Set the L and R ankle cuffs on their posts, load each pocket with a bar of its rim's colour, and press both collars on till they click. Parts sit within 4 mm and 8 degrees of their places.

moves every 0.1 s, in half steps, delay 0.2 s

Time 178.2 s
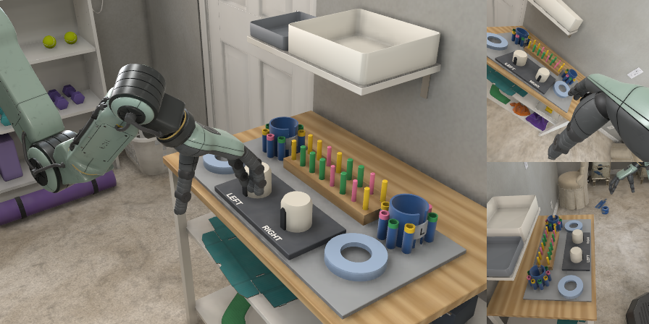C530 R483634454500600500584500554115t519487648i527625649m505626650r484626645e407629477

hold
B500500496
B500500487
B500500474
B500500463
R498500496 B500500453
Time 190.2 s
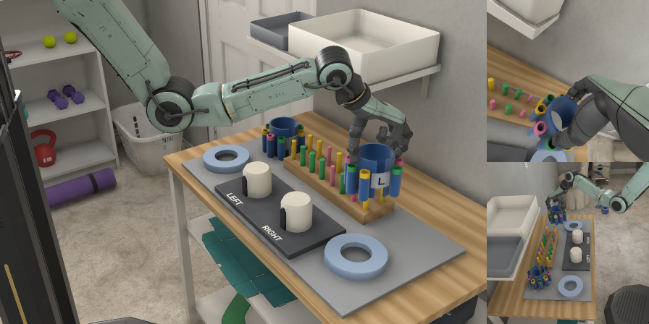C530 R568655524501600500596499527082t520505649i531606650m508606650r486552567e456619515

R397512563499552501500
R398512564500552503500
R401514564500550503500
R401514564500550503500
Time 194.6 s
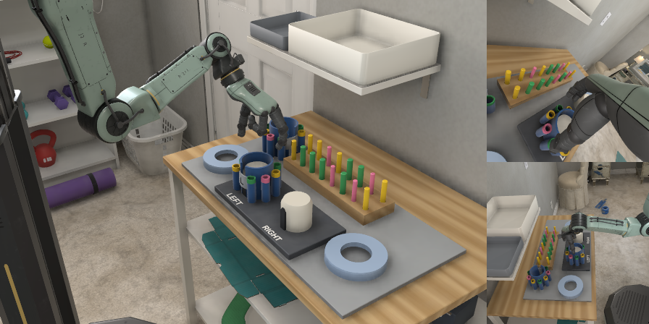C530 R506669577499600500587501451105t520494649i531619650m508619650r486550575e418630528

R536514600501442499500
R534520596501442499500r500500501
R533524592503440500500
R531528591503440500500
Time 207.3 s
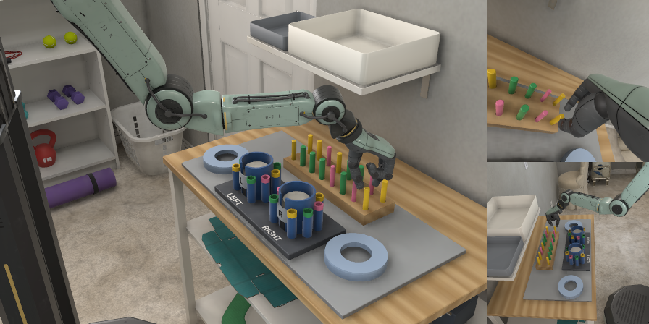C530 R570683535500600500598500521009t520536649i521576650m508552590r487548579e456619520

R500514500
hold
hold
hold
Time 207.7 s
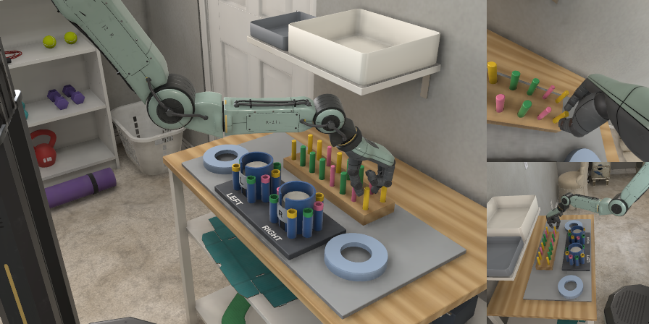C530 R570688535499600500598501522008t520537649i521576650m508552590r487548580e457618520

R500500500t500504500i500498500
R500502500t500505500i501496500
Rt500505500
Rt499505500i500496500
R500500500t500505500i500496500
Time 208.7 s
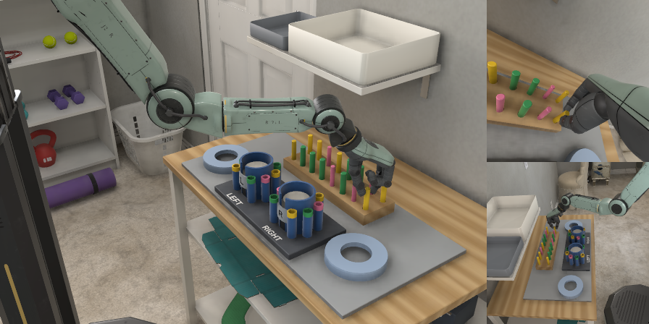C530 R570688535500600500598500521001t519542649i521572650m508552590r487548579e457618520

R500462500m500500496r500500497
R494444497500502500500m500500496r500500497
R472442486500510500500m500500496r500501497
R448448471500518500500
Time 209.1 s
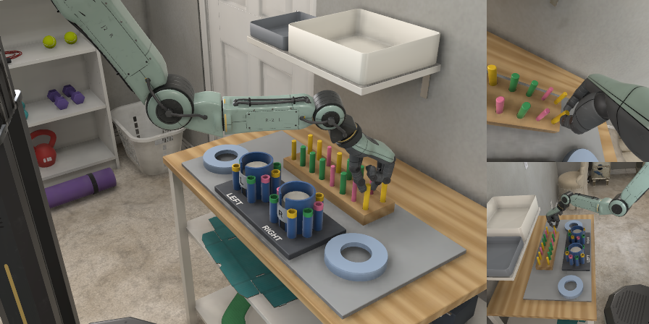C530 R570684535500600500598500521000t520544648i522571649m508552584r487548574e456619520

R435446465500522500500m500500496r500501497
R432438465500524500500
R426436462499526501500m500500497r500501497
R414442457500530503500
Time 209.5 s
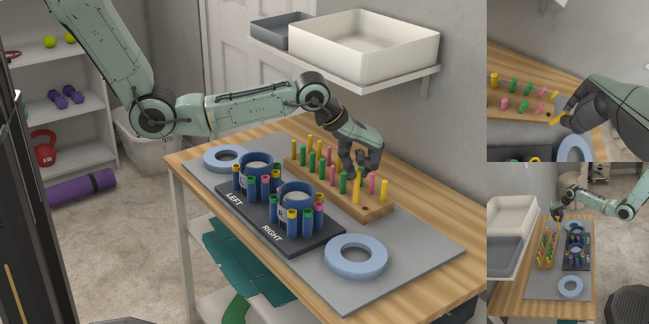C530 R561671530501600500599499510000t520544648i522571649m508552580r487549571e445624519

R403454452500532503500m500501498r500502499
R391476447499532501500
R397494450499528501500
R422502461500522503500
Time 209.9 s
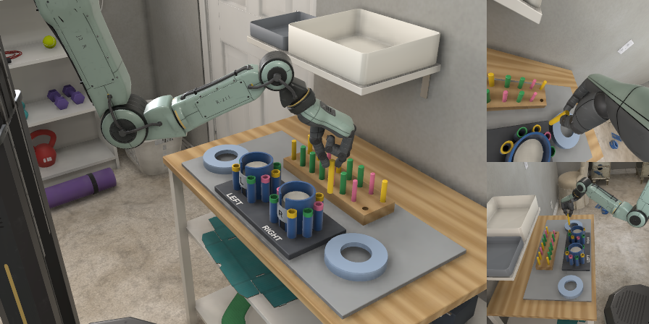C530 R542659521501600500599499488000t520544648i522571649m508553577r487551568e429629518

R452504475500514503500
R480504490
hold
hold
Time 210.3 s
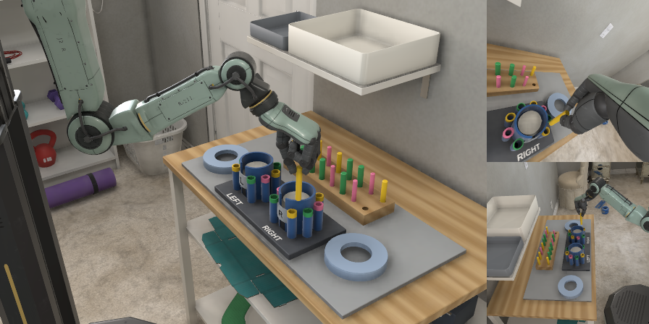C530 R524658512501600501596499472000t520544648i522571649m508553576r487552568e413631518

R489518501497500500500
R477536501497500497500
R482536499
R494528500
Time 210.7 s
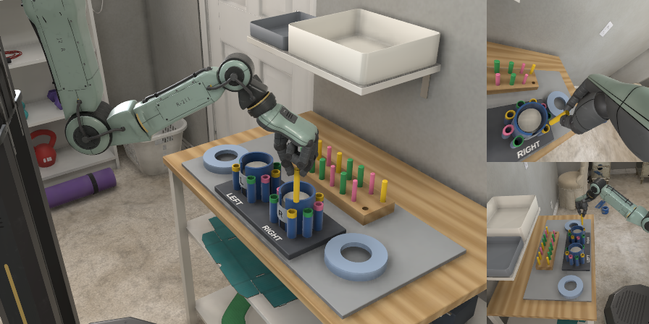C530 R523660512501600500596499471000t520544648i522571649m508553576r487552568e411631518

R500532500
R500540500
R500554500
R500562500
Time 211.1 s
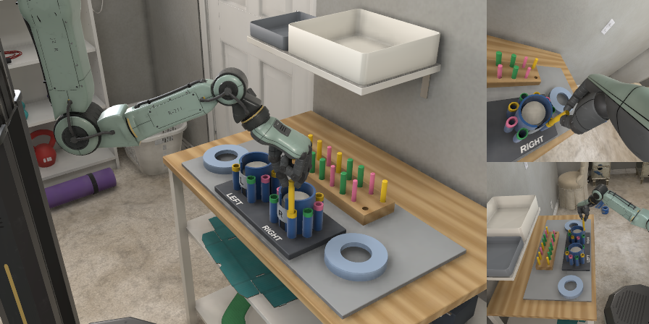C530 R521667512501600499596498471000t520544648i522571649m508553576r487552568e406631518

R500558500
R500546500
R499524499
R497506500
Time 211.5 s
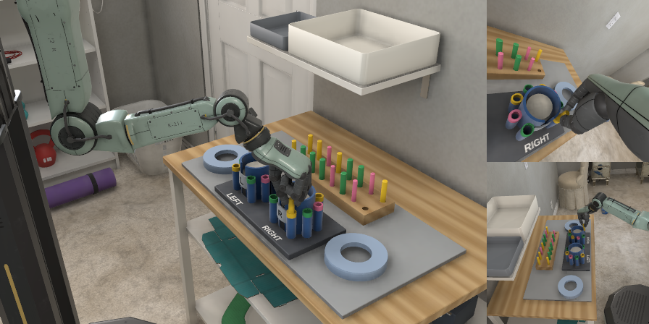C530 R521680512501600499596498471000t520544648i522571649m508553576r487552568e404631518

hold
hold
R501502499t501508498i501491498m500501500r500500499
Rt500503499i500497499m500501500r500500499
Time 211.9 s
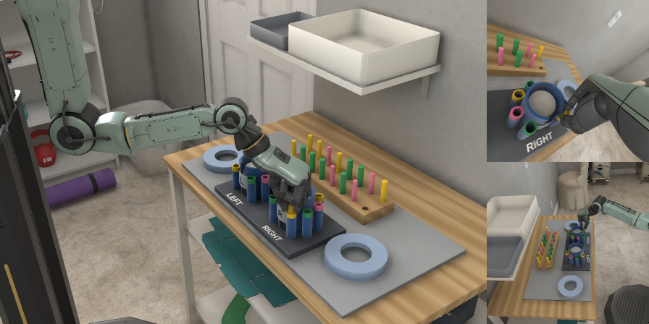C530 R521683512502600499596498471000t520544648i522571649m508553576r487552568e404631518

R500502500t500499500i500501500m500499500r500500501
R500500500m500499500r500500501
R500484500t500499500i500501500
R504464501t500501500i500499500
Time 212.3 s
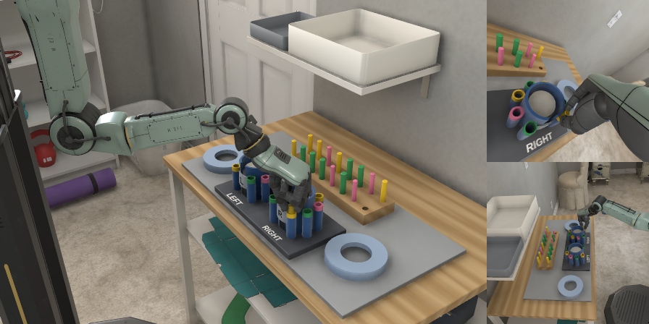C530 R521683512502600499596498471001t520542648i521573650m508553576r487552568e404631518

R526452513500490500500t500499500i500501500
R554452527500478500500t500494500i499504500m500500502r500499502
R587472541500468500500t500493500m500497505r500498506
R607494552500460503500m500499508r500499506
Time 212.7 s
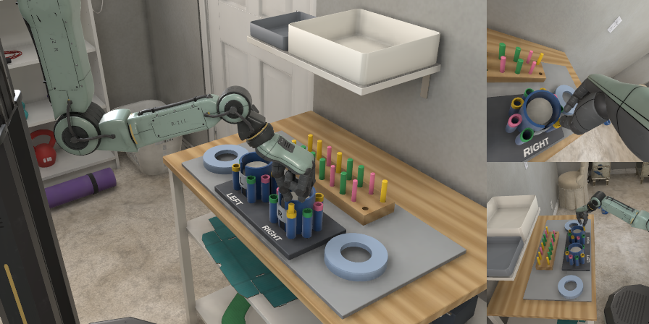C530 R525675514502600499597498476002t520542648i521573650m508553576r487552568e406631518

R614502555500456503500t500497500m500500505r500499507
R613504554500456500500i500501500m500500504r500499506
R604504552501458499500m500500503
R597502548503462500500r500499502
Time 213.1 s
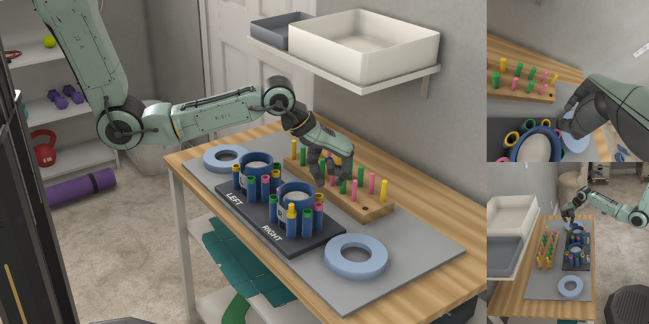C530 R548674525500600499600500507010t519535648i521577650m508551583r487550576e429629518

R588502543503466500500m500500503
R578502539501470499500
R570502534501472499500m500501502
R562508530501476499500m499501502
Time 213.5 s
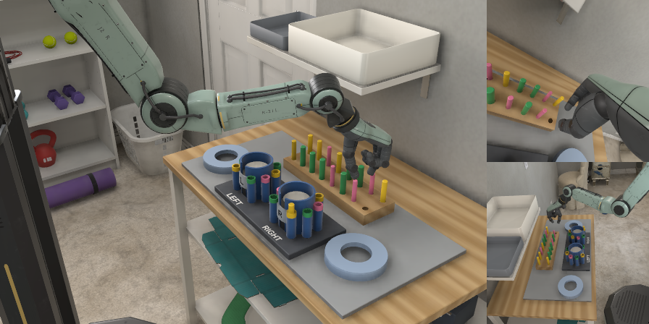C530 R569674535499600499594501535010t519535648i521578650m508551587r487548579e454620519

R546524523501482499500
R533538517501486499500m500501502
R523540510501492499500t500502500i500498500m500501501
R510536504t500503500
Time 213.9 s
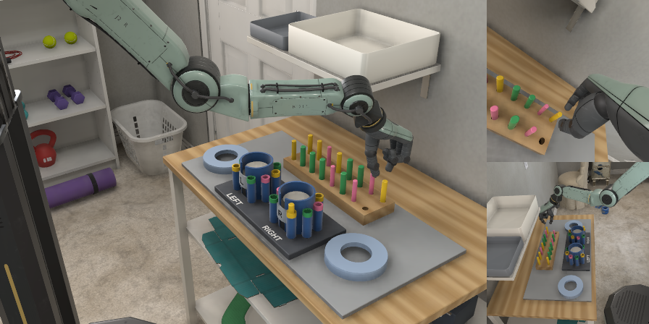C530 R581678542499600500587501550011t519535648i521578650m508552589r487548579e471609520

R500532500t500500501i499500500
R497528497t500501500i500499500
R499520499t501505499i501494499m500500499r500500499
R500510500t500502500i500499500m500500501r500500501
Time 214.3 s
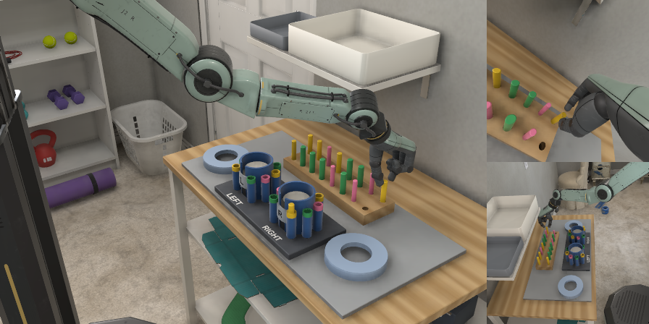C530 R583686542499600500585500552009t519536649i521577650m508552589r487548579e478603520

Rt500499500m500500501r500500501
Rm500500501
hold
Rt500503500i500498500
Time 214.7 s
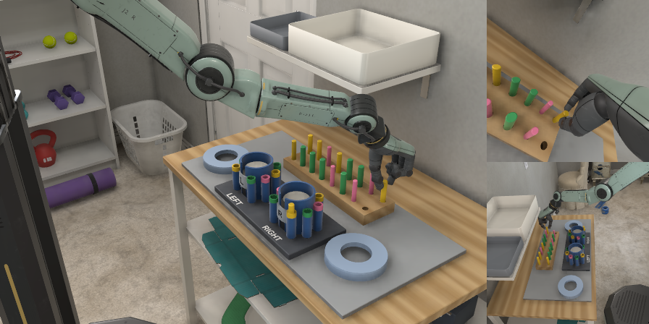C530 R583687542500600500585500552007t520538649i521575650m508552590r487548580e479602520

R500502500t500505500i501496500
hold
Rt500504500i501496500
Rt500504500i500496500
Rt500501499i500499499m500500499
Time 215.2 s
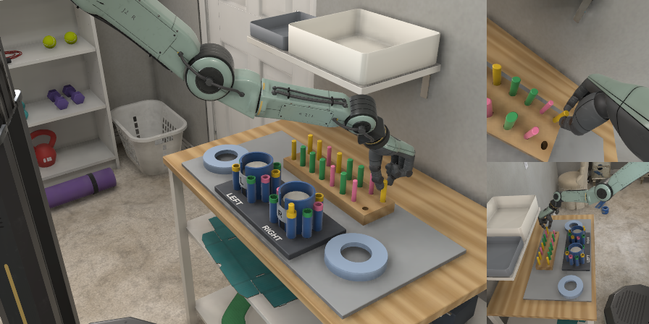C530 R583688542500600500585500552002t520541649i522573650m508552590r487548580e479602520

Rt500505498i500495498m500500497r500500498
Rt501509497i501491497m500499496r500500496
R500498500t501511497i502490497m500500496
R500492500m500500496r500500496
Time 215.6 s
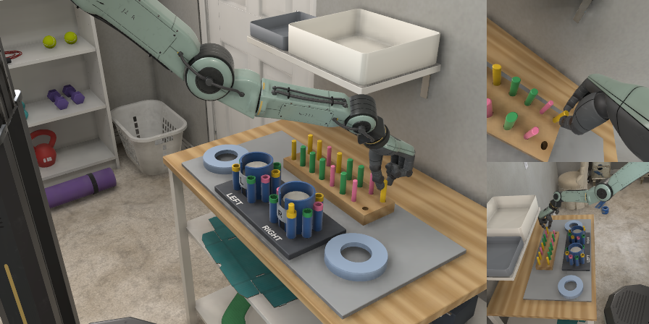C530 R583688542500600500585500552001t520542648i521572650m508553589r487548580e479602520

R500476500t501511497i502490497m500500496r500500497
R500452500m500500496r500500497
R489438498500492500500i501489497m500500496r500500497
R467438492500478500500m500500496r500501497
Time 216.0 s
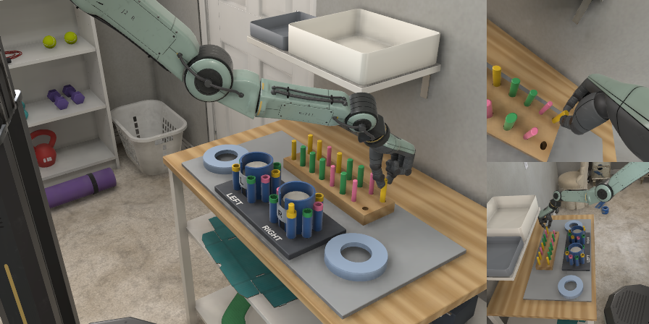C530 R583686542500600500585500552000t520543648i522571650m508553584r487548575e478603520

R446442486500466500500i501489496m500500496r500501497
R424444480499450501500m500500497r500501497
R407446475500440503500
R401446475500436503500t502511496m500501498r500501498
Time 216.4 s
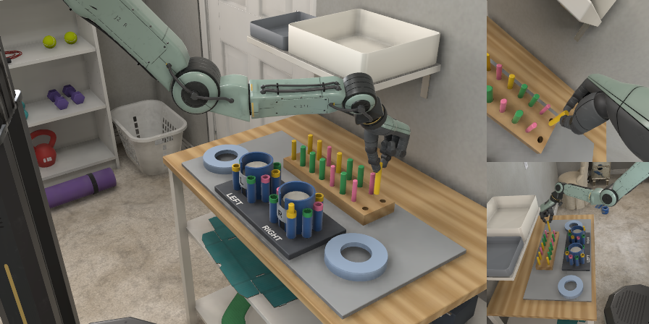C530 R577672541501600500577499564000t519543648i521570650m508553579r487549571e470610518

R402454473500436503500
R407466475502436504500
R415480477500438506500t501511497r499502499
R431494481500448506500
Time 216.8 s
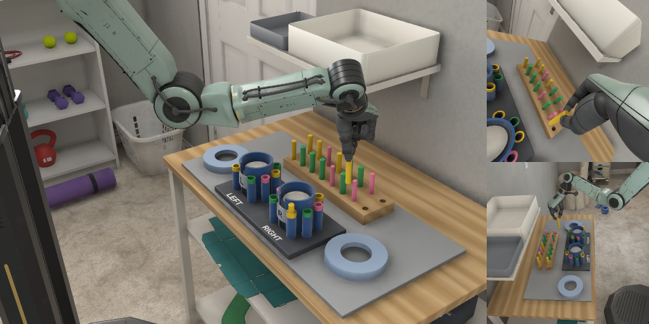C530 R556660535502600499540500592000t520543648i521570650m508554576r487550568e462615513

R450500487502462504500
R474500493500480503500
hold
hold
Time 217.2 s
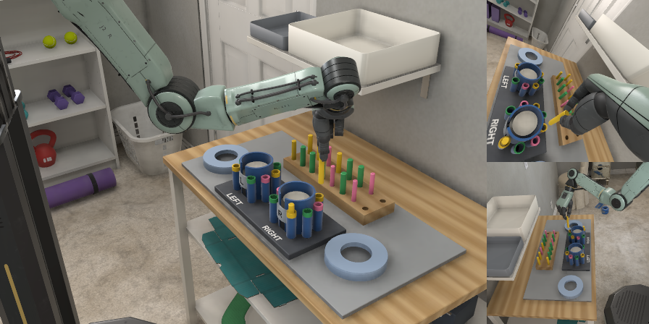C530 R540658531501600500503500600000t519543648i521570649m508554576r486552567e460616511

R505518488503500503500
R508536480504500501500
R506536484
R503528494501500499500
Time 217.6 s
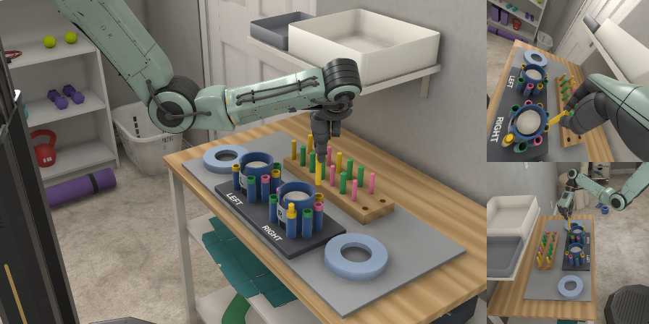C530 R540659530500600501500499600000t519543648i521570649m508554576r486552567e461616510

R500530500
R499538501500496500500
R499554501500480500500
R501564501499466499500
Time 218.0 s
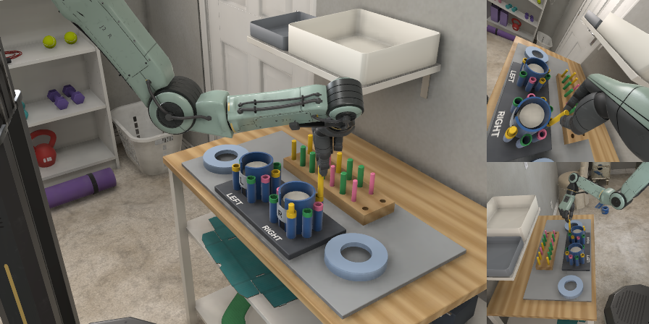C530 R541667528500600502500498600000t519543648i522570649m508554576r486552567e461615509

R503558500499472499500t500494502i499508503m500499506r501497506
R500538500t500497502i499505503m500499514r501496513
R499514501t499499502i499502502
Rt499503501i500496501
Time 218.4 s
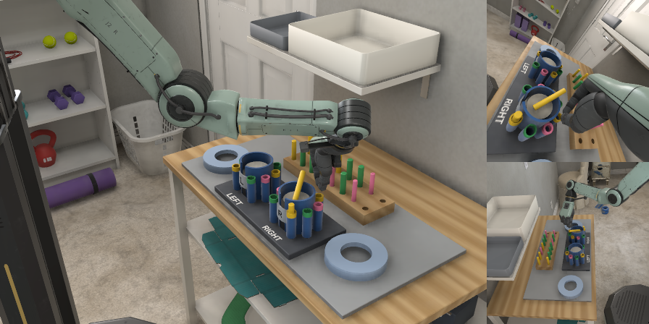C530 R541680528500600502482498598000t520548647i522565648m508553577r486551568e467611509

Rt500505500i501495500
R500500500i501494500
Rt501506498i501493498m500500499r500500499
R500494500t501506498r500500498
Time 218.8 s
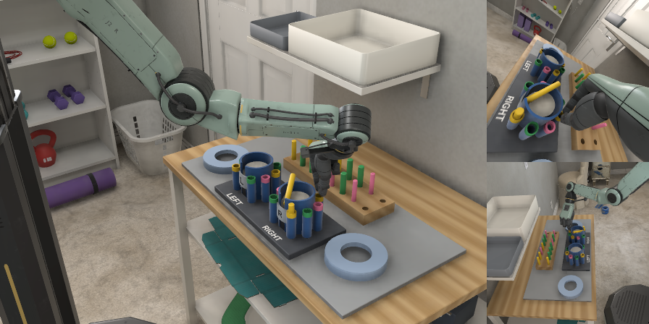C530 R541681528500600502481498598000t519548649i522566651m508553590r487548580e467611509

R500474500497500500500t500500499i500500499r500500499
R497460503497508500500t500490500i499509500
R492462506499528501500t500485500i498513500m500500501r500500501
R486470506499546501500
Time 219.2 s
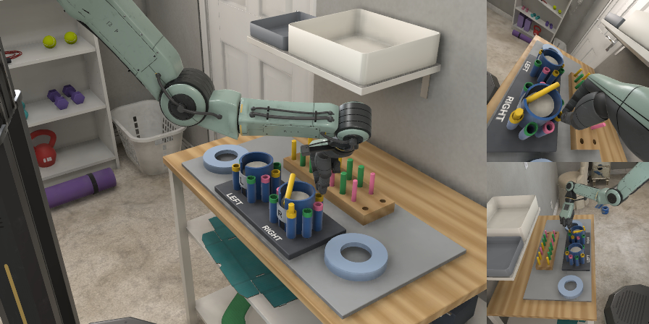C530 R541679528500600501481499598000t519549649i522565650m508553589r487548579e467612510

R482478508500554500500i499507500
R482484508500556500500
R483488509500558500500
R483490509500558500500
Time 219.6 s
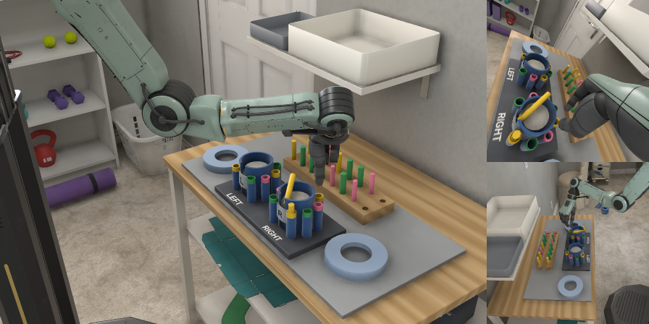C530 R538672529500600500511500599010t519535649i520577650m508553590r487548579e455619511

R483492509500556500500
R483494509500556500500
R483498509501556499500
R483500509500556497500
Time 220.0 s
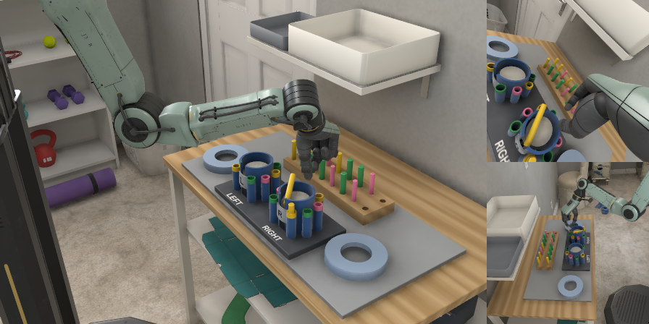C530 R535669531499600500553501585011t519534649i520578650m508553590r487548579e439626514

R483500509500556500500
R483502509500556500500
R483502509500556500500
R483502509500556500500
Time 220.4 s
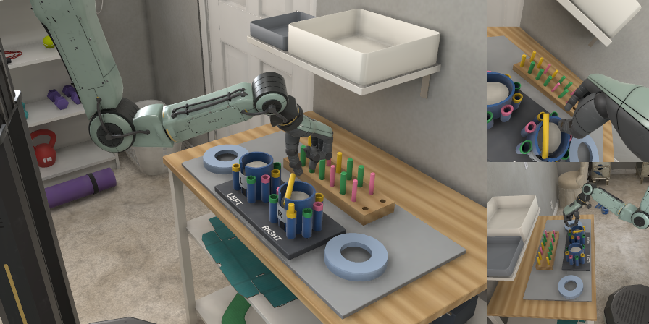C530 R531669533500600500584500555011t519534649i520578650m508553590r487548579e425630517

R483502509500556500500
R483502509499556499500
R485502511499556499500
R485508508500552500500
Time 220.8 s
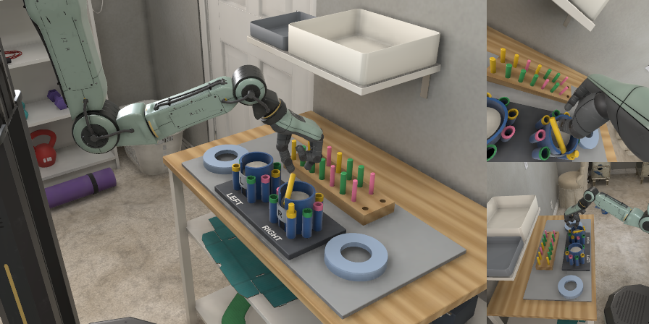C530 R527669535500600500599500514011t519534649i520578650m508553590r487548579e415631518

R489522506500540500500
R493534505500524500500
R497534503
R500526500
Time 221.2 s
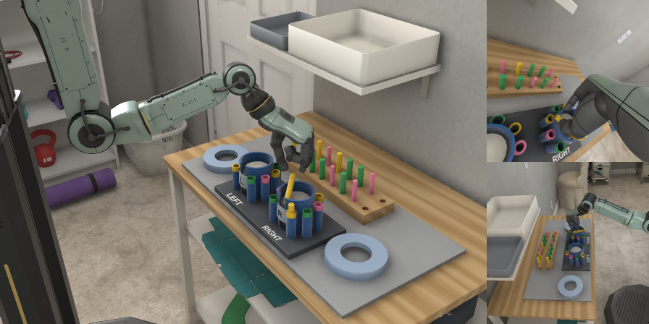C530 R524672537500600500597500477011t519534649i520578650m508553590r487548579e412631519

hold
hold
hold
hold
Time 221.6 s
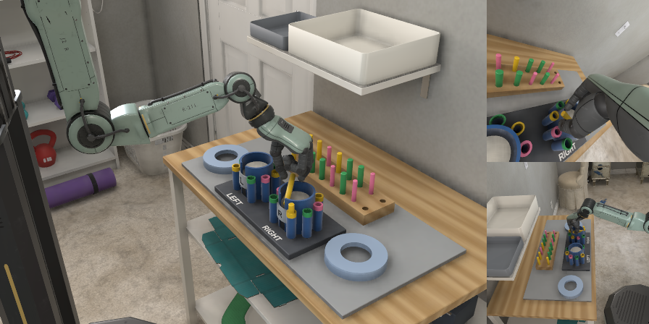C530 R524677537500600500596500473011t519534649i520578650m508553590r487548579e411631519

hold
R500502500t500503500i500497500
Rt500505500i501494500
Rt500505500
Rt500504500i501494500
Rt500504500i501494500
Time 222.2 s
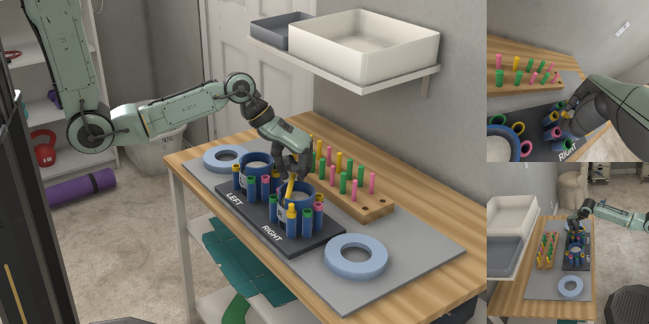C530 R524677537500600500596500473006t519538649i521574650m508553590r487548579e411631519

Rt500504500i501494500
Rt500501500i500497499
Rt500504499i500494498m500500498r500500499
Rt501506498i501493497m500499496r500500496
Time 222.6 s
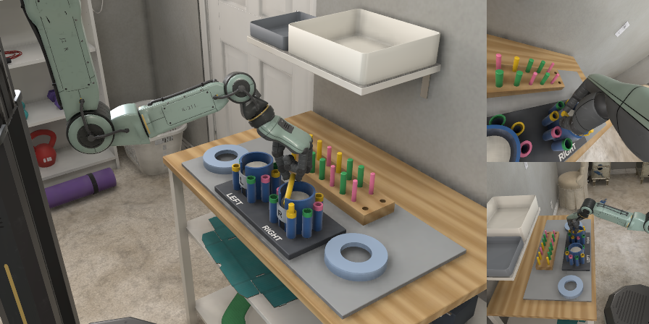C530 R524677537500600500596500473001t520541649i522570651m508553590r487548579e411631519

Rt500508498i501492498
Rm500500496r500500496
R500490497m500500496r500500497
R498482493t501507498m500500496r500500497
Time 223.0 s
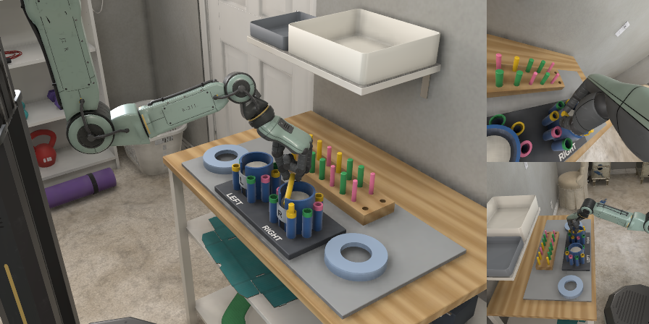C530 R524677537500600500596500473000t519541649i521569651m508552586r487548576e411631519

R498478490m500500496r500500497
R497476489
R495476487m500500497r500501498
R497478486
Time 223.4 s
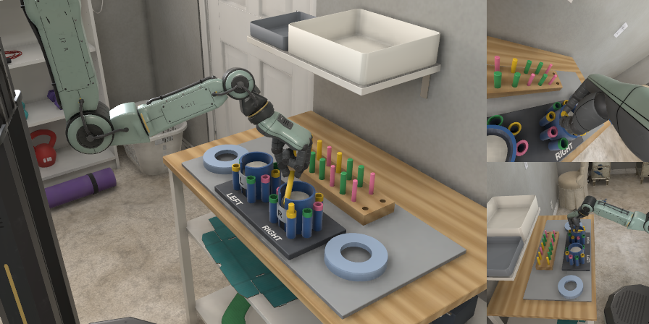C530 R523674536500600500596500473001t519541649i521569651m508552581r487548572e411631519

R495480485m500501498r500501498
R496482483
R495484482r499502499
R493484480499502501500
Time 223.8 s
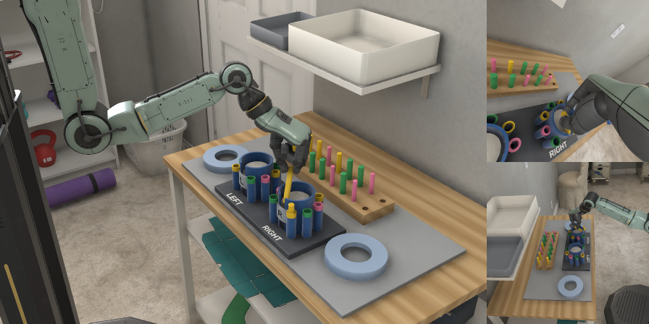C530 R522669533500600500596500473001t519541649i521569651m508553578r487549570e410631518

R495486479
R496488478500500500500
R493490478
R492492476
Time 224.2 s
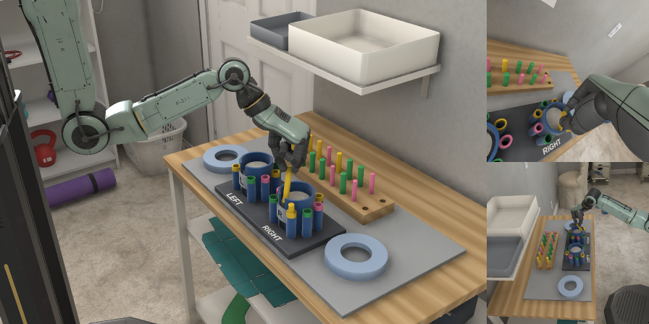C530 R521666528500600500596500472001t519541649i521569651m508553578r486551569e409631518

R493496478
R495498479
R497498486
Ri501494498
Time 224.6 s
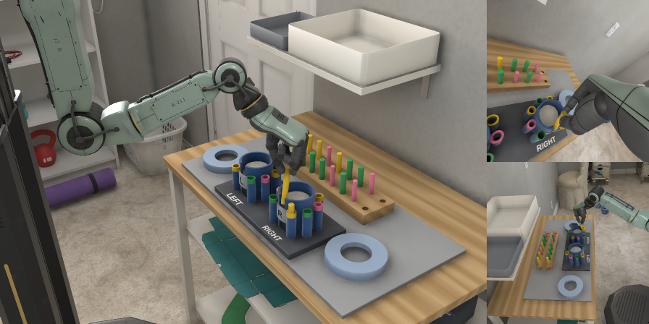C530 R520665523500600500596500472000t520541649i522569651m508553578r486551569e407631518

hold
Rt499496501i499503501m500499512r501497510
Rt499500501i500500501
Ri500499501
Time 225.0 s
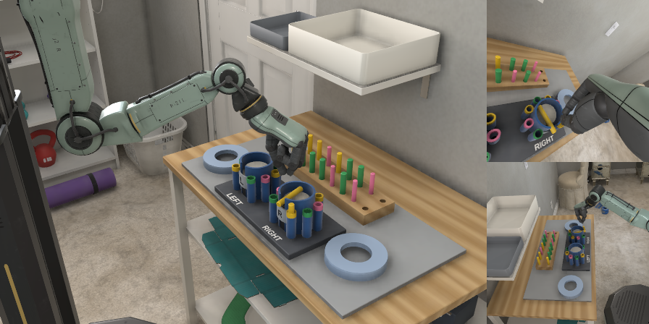C530 R519664522500600500596500472000t520546647i522563649m508553578r486551570e407631518

Rt500499501i500500501r500500503
R505508507500516500500t500495500i499509500
R513518515500536500500t500491500i498512500
R518526522500550500500
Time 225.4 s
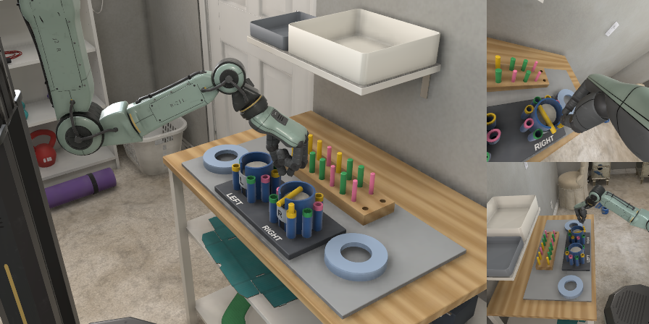C530 R519664522500600500596500471000t519545649i522564651m508552590r487548580e407631518

R521532524500558500500i499506500
R515538519500546500500
R509542511500528500500
R504532504500514500500
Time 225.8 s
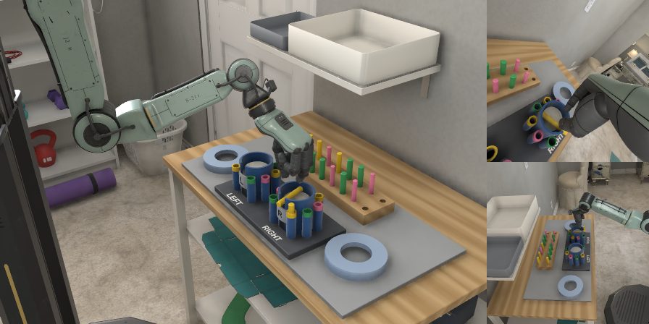C530 R523671527500600500578500437008t519537648i521576650m508552590r487548580e414631520

hold
hold
hold
hold
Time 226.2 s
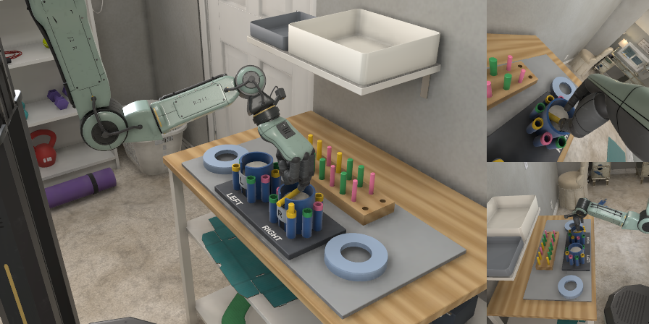C530 R524676527500600500571500430008t519536648i521576650m508552590r487548580e418630521

R496516499
R494532497
R497528497
R500516497
R501510499500502500500
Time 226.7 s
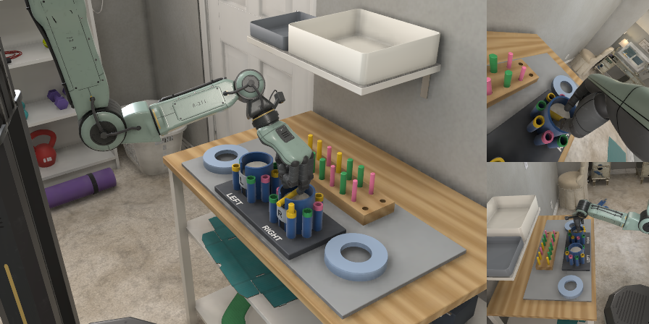C530 R524680527500600500572500430008t519536648i521576650m508552590r487548580e417631521

R503508497500504500500
R503506497500504500500t500498501
R503506497500506500500
R503506497500506500500
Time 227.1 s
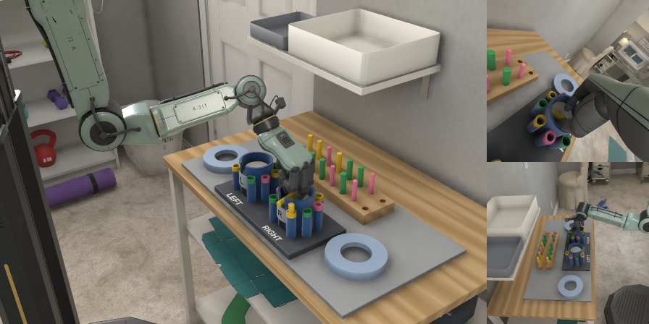C530 R524682527500600500571500429008t519537648i521576650m508552590r487548580e417631521

R504506498500506500500
R503504500500506500500
hold
Rt501501499
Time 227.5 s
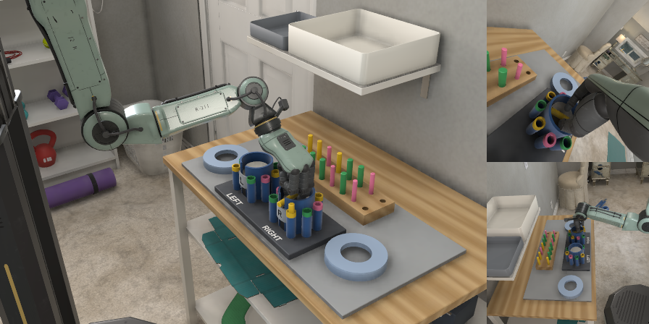C530 R525683526500600500567500426010t519535649i521575650m508552590r487548580e418630521

Ri500502500
Rt502502499
R500504500t501501500
hold
